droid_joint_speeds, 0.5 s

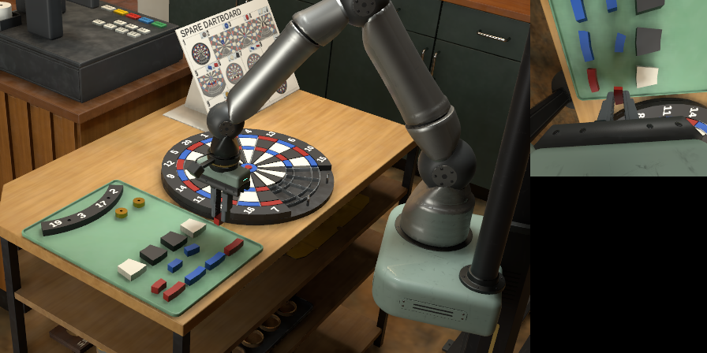R joints 1 29 15 115 -12 37 -50, 490 88 67, 0 0 -100, 95 -32 0, 15. Torso joints 489. Base. Camera 75 1518 1029, 19 -84 -50, -96 -26 7

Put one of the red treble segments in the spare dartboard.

[0.47, -0.20, 0.00, 0.27, 0.06, -0.08, -0.49, 1.00, 0.000, 0.000, 0.000, 0.000]
